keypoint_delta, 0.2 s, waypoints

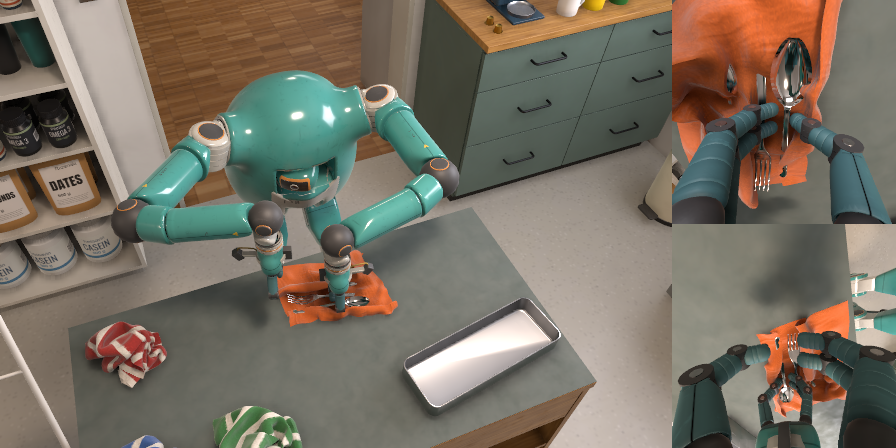R -150 1138 803, 0 100 1, -6 -1 100, 26, tips 0 -22 130, 12 21 131, -12 21 130. L -4 1221 810, 0 100 0, 14 0 -99, 12, tips 0 15 145, 12 -14 147, -12 -15 146. Base. Camera 2101, -1 76 66, 100 1 0

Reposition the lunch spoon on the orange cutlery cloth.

Rt500500500i500500500m500500500 L500500500501500496499500505t500500500i500500500m500499500 B500500500
